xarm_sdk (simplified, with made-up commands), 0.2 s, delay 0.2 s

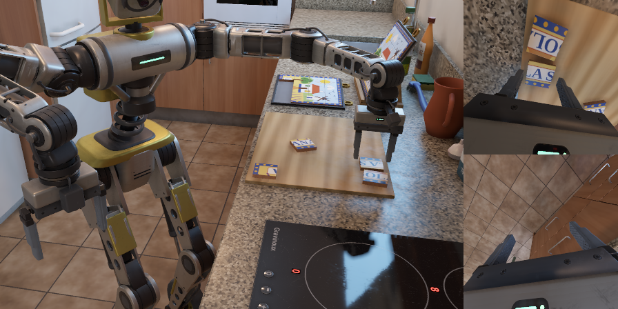R 410 -397 72, 0 0 -100, 0 100 0, 110. L 581 315 44, 0 0 -100, -82 -58 0, 67. Base. Camera 1072 -652 584, -63 62 -47, 69 72 1
right.set_servo_cartesian([410.2, -396.5, 71.9, 180.0, 0.0, -180.0])
right.set_gripper_position(850)
left.set_servo_cartesian([580.9, 314.9, 44.0, 179.9, 0.0, -54.8])
left.set_gripper_position(518)
base.move(0.0, 0.0, 0.0)

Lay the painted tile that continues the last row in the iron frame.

left.set_servo_cartesian([581.1, 318.1, 30.2, 180.1, 0.0, -54.7])
